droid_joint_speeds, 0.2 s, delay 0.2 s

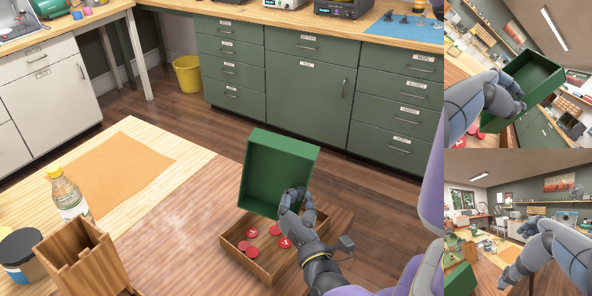R joints 67 27 -26 113 69 -74 55, 475 -64 524, 2 76 -65, 90 28 35, 83, tips 17 -11 104, 26 92 107, 7 92 107. L joints -18 59 -21 99 24 42 102, 369 307 159, 28 -96 2, -94 -27 -20, 0, tips 17 -32 105, 26 -45 105, 7 -45 105. Torso joints 463. Camera 124 791 711, 55 -57 -61, -77 -63 -10

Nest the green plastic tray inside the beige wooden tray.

[0.00, 0.00, 0.00, 0.00, 0.00, 0.00, 0.00, 0.00, 0.000, 0.000, 0.000, 0.000, 0.000, 0.000, 0.000, 0.000, 0.000, -0.32, 0.10, 0.38, 0.24, 0.00, -0.31, -0.45, 1.00, 0.000, 0.000, 0.000, 0.000, 0.000, 0.000, 0.000, 0.000, 0.000, 0.000]
